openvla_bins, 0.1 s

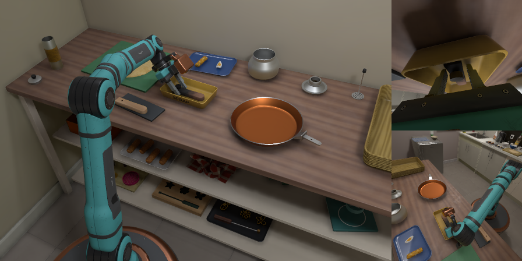R -67 -181 1712, 55 78 30, 52 -60 61, 46. Camera 1034, -7 -74 -67

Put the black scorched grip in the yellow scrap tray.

128 128 128 128 128 128 106
